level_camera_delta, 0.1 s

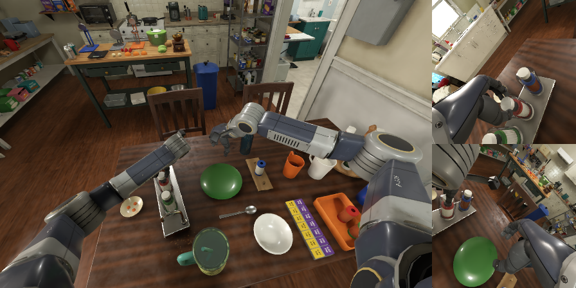R 16 489 459, 0 100 0, -58 0 81, 56, tips 15 11 125, 24 82 126, 6 83 126, -10 40 66, -22 39 60. L -233 596 407, 0 100 0, 98 0 -19, 27, tips 15 -25 125, 24 -67 126, 6 -67 126, -10 -40 66, -21 -39 59. Base. Camera 778, 0 71 70, 100 0 0

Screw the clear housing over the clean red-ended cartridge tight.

R500500500500500500499t500500500i500500500m500500500r500500500l500500500 L500501500500512500484t501489496i499506498m500505498r500500499l500500500 B500500500
